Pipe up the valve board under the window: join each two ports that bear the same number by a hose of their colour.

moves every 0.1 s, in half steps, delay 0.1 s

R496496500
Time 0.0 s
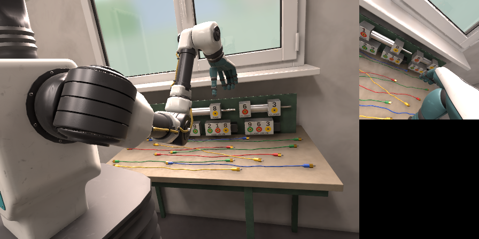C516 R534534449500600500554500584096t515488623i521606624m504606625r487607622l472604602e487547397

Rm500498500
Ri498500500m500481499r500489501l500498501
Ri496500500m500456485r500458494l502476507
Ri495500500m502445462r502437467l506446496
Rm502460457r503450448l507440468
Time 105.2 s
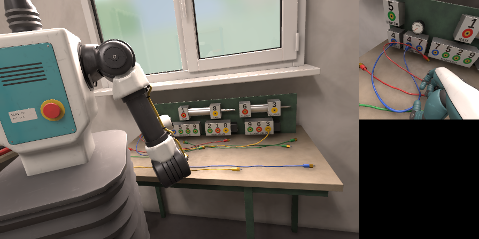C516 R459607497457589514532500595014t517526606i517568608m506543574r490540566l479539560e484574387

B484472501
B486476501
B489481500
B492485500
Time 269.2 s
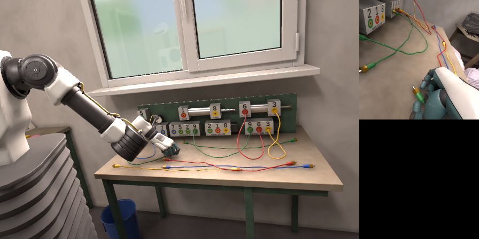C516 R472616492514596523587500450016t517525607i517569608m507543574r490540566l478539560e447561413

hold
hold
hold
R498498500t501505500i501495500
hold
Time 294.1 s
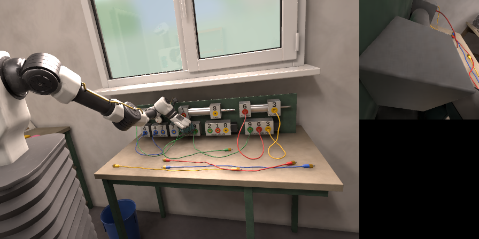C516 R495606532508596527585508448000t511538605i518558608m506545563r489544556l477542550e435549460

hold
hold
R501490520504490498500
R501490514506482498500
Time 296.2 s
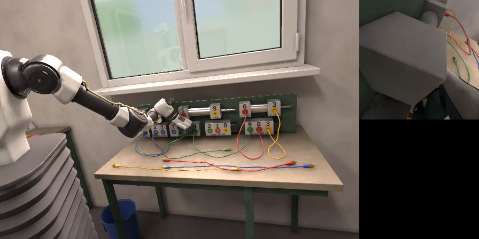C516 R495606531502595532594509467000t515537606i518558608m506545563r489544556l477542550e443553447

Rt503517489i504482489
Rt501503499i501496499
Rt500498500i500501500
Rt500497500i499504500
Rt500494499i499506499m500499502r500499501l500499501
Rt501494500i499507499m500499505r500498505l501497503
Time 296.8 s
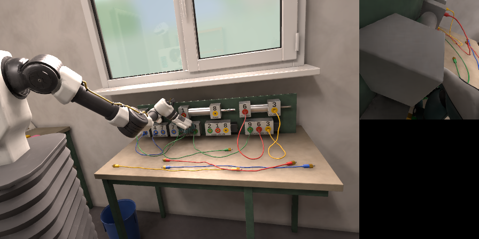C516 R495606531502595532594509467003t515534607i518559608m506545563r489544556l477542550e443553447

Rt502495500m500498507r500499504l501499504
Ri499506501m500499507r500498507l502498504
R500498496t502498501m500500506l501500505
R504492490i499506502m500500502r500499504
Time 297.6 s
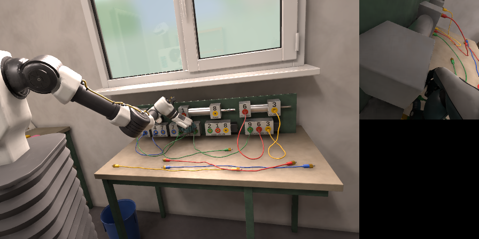C516 R496603529501595532594510467012t518528607i517568608m506543573r490540565l478539559e447552443

R457462472496514494500i500496500
R452482496500516496500
R455500516502514500500i500498500
R473504517502508502500
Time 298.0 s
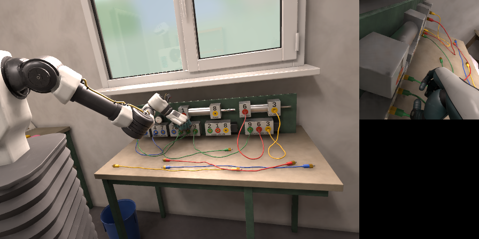C516 R490597524507595531591507460010t517529607i517565608m506543574r490540566l478539559e449552439

hold
hold
hold
hold
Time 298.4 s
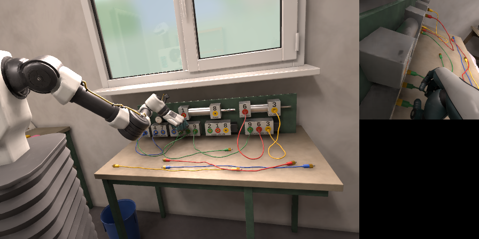C516 R487598526507595531590508456009t517529607i517565608m506543574r490540566l478539559e445554442

hold
B500499500
B498494496
B495487491
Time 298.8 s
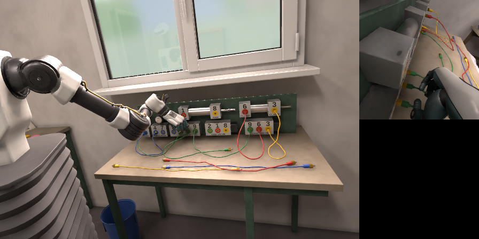C516 R487598526507595531590508456009t517529607i517565608m506543574r490540566l478539559e445554442

B491479485
B488472480
B486467476
B485464474
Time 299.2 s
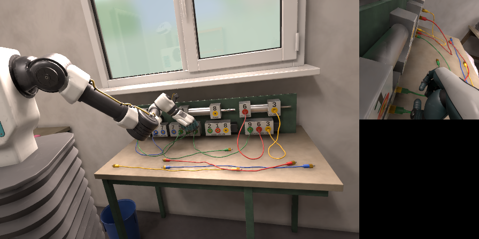C516 R503598518508595531587508452009t517529607i517565608m506543574r490540566l478539559e455554437

B485463473
R494494500 B485463473
B486465475
B487469478
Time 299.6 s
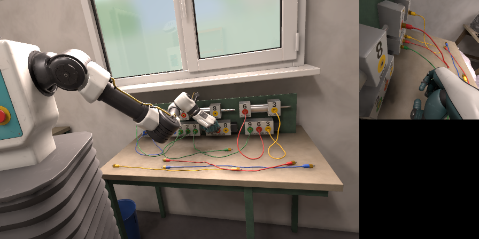C516 R529598503511595530583508446009t517529607i517565608m506543574r490540566l478539559e475554426

B489474481
B493482486
B496489492
hold
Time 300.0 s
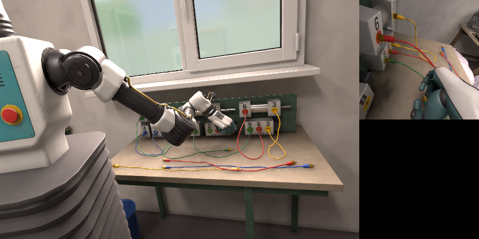C516 R544598493512595530581508442009t517529607i517565608m506543574r490540566l478539559e488554418

hold
hold
hold
hold
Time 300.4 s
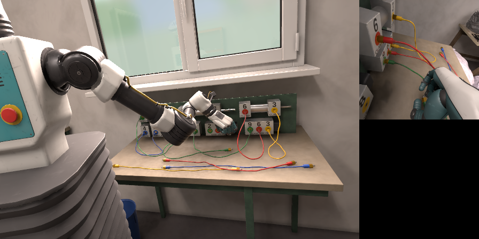C516 R545597493512595529581508441009t517529607i517565608m506543574r490540566l478539559e489554417

hold
hold
hold
R494504494500512498500
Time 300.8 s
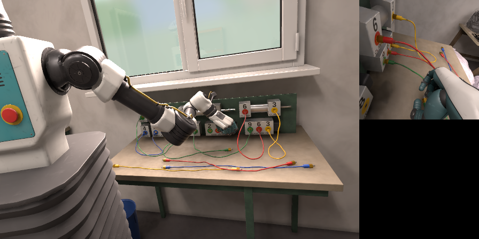C516 R545598493512595529581508441009t517529607i517565608m506543574r490540566l478539559e489554417

R489512487502526496500
R481522483502540492500
R475522479503548488500
R465524478503552484500
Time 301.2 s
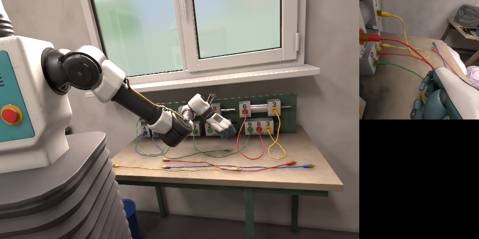C516 R544600491519594528571507430009t517529607i517565608m506543574r490540566l478539559e486556420

R461520480501552482500
R463514484501542484500
R468508491501530488500
R480502493500516492500
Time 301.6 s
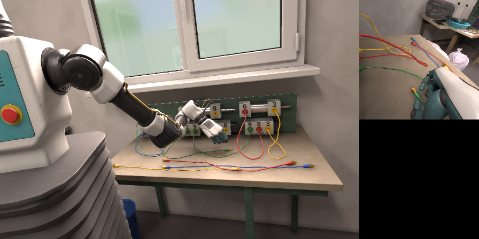C516 R537605487538590519543501410009t517529607i517565608m506543574r490540566l478539559e477560427

hold
R498496498500502500500
hold
hold
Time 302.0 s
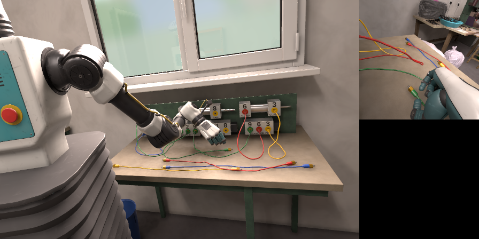C516 R536606486541590517538500408009t517529607i517565608m506543574r490540566l478539559e474560428

R506506492t500496500i500504500
R517518489
R525530483
R527534483
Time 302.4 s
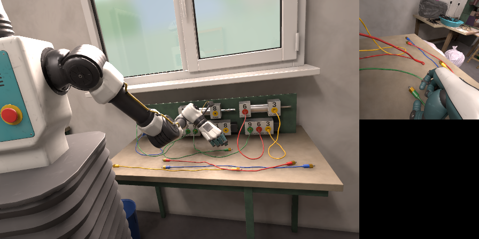C516 R537608485541590517538500408014t517527607i517567608m506543574r490540566l478539559e475560428

R521536485498502500500
R510530490
R500522496500500500500
R498514498
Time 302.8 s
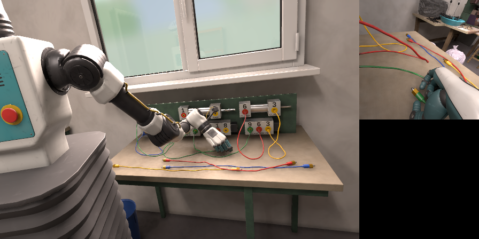C516 R542616483541590516537499407015t517526607i517568608m506543574r490540566l478539559e474559430

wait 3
Ri500499499
hold
R498496496
hold
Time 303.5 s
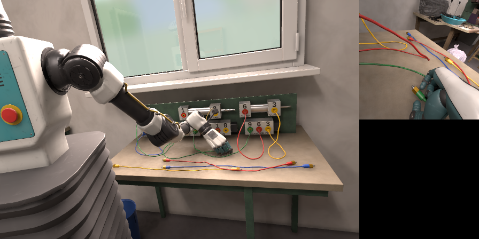C516 R542617483541590516538500407015t517526606i517568607m506543574r490540566l478539559e474560430

Rt499500500
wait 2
Rt500505500i500496501
hold
Ri500495500
Rt500502500i501495500
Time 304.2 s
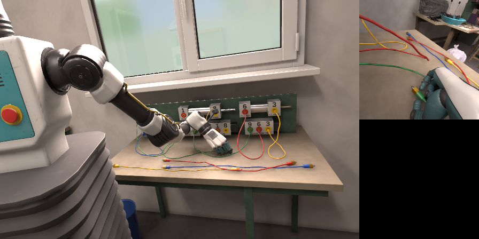C516 R542617483541590516538500407010t517529606i517565608m506543574r490540566l478539559e474560430

Rt500502500i501495500
Rt500502500i501495500
Rt500503500i500495500
Rt500503498i500496498
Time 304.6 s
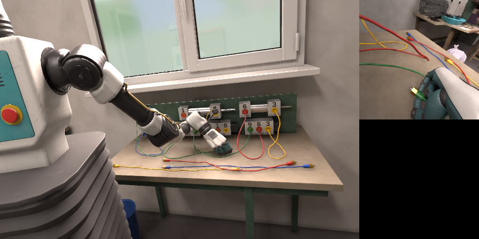C516 R542617483541590516538500407005t517531607i518559608m506543574r490540566l478539559e474560430

Rt501511494i502489493m500500498r500500497l501501498
Rt502519489i504483487m500500497
Rt503518490i504483488m500500497r500500497l501501497
R498496498t502515493i503485491m500500497r500500497
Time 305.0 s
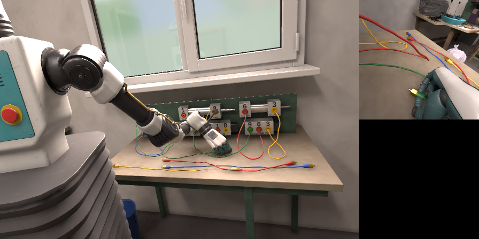C516 R542617483541590516538500407001t517534605i519557607m507543573r490540565l479539558e474560430

Rt502510497i502489495m500500497l500500498
Rt502508497i502490495m500500497r500500497l500500498
Rm500500497l500500498
R498494498t502510495i502488493m500500497r500501497l500501498
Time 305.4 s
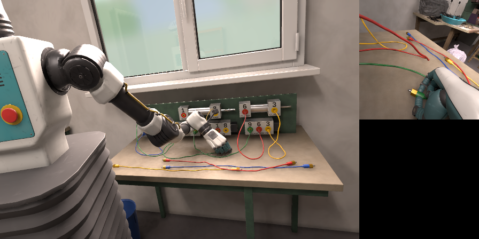C516 R542617483541590516538500407000t517535605i519557608m507543568r490540561l479540555e474560430

R498486498t502511495i502487492m500500497l500501498
R498474500t502513494i502485491r500501497l500501498
R498458502498496500500m500501498l500501498
R494448508498492500500r500501498
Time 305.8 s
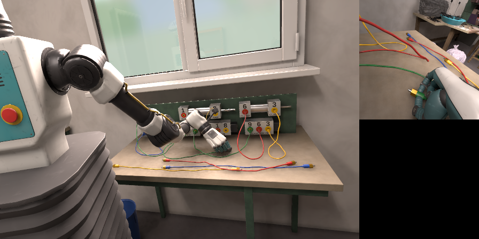C516 R542615483540590516538500407000t517535605i519557608m507543565r490541558l478541552e475560429

R479446525502480508500
R462454542505466518500
R456470556509454526500
R455484562511446528500
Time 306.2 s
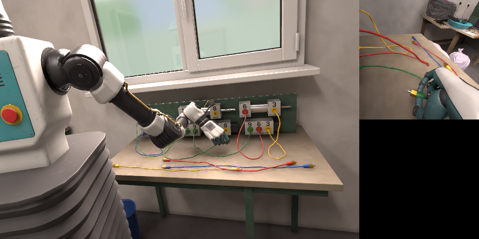C516 R538607488533592521549503413001t516535606i520557608m507544563r490542556l478542551e477560426

R459494564513442527500
R463498562515438525500t504514493i502484490m500501499r500501500
R467500563519438521500t504517491i502482488
R469500559519440517500t505520488i504480485
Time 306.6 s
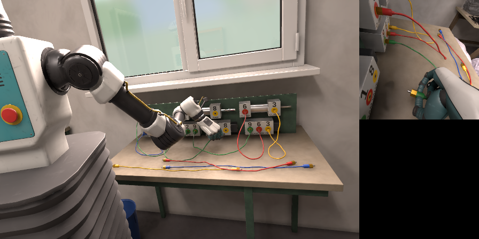C516 R529606501505593536576520438001t516535606i520556608m507544563r490542556l478542551e479560423

R472502545517450513500t505523486i505478483
R477502531514462509500t505525484i505476481
R485502513508480504500t506527481i507474478
R494498506504492502500t505526483i506475480
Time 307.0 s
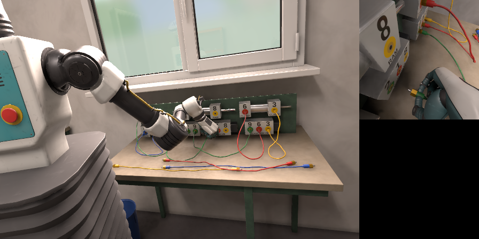C516 R523606510484589544589532467001t517535605i519556608m507545562r490543556l478542551e482559419

R498496500t504522487i505478484m500500499r499501498l500501499
Rt503517490i504481487m500501498l500501498
Rt503513493i503485490
R500496504t503512494i503486491l501500500
